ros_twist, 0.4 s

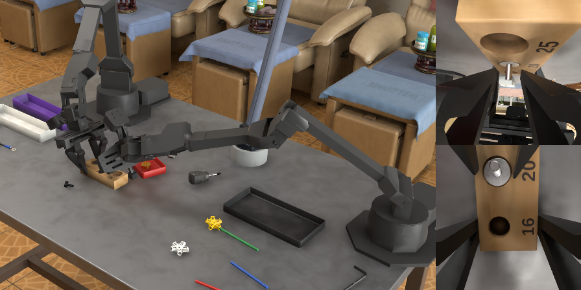R 347 -246 18, -2 25 -97, 100 9 1, 48. L 338 -197 44, -5 -82 -56, 100 -5 -1, 24. Camera 1241 920 869, -68 -56 -47, -65 76 4

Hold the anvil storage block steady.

right_twist: {linear: {x: -0.004, y: -0.002, z: -0.002}, angular: {x: -0.01, y: 0.01, z: 0.00}}
right_gripper: {position: 0.066}
left_twist: {linear: {x: -0.009, y: 0.024, z: 0.026}, angular: {x: 0.01, y: 0.01, z: 0.00}}
left_gripper: {position: 0.024}
